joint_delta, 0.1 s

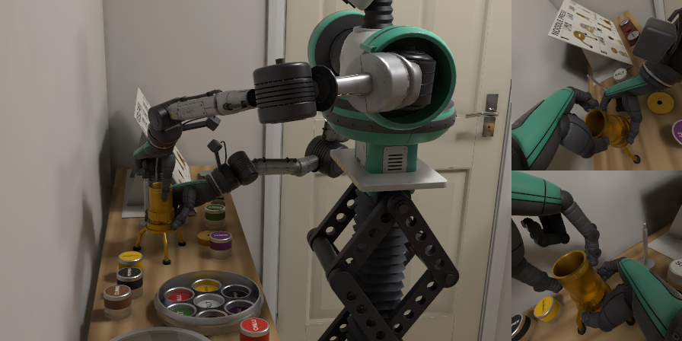R joints 1 13 -38 110 -28 -52 113, 477 0 73, 53 63 -57, 75 -66 -4, 59, tips 16 10 124, 24 81 126, 6 86 125, -10 43 56, -22 41 51. L joints 94 35 -107 95 103 -39 -22, 478 5 148, 2 1 -100, -28 96 0, 42, tips 14 -18 124, 24 -75 125, 6 -76 125, -10 -43 56, -22 -41 51. Torso joints 364. Base. Camera 461 1424 633, -13 -95 -30, -99 13 2

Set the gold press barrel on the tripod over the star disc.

R499500500496498505503485t500537492i499482497m500481497r500500500l500500500 L388460645375601311168485t503476494i498514497m500513496r500501500l501501501 T503 B500500500
